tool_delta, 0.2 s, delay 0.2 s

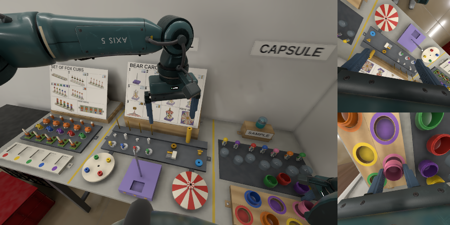R 495 572 162, 0 100 -1, 24 1 97, 43. L 9 268 303, 0 100 0, -98 0 -17, 110. Base. Head -10 40. Camera 629, 0 64 77, 100 0 0

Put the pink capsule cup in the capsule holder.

R500501506500500500494 L500500500 B500500500 E499500
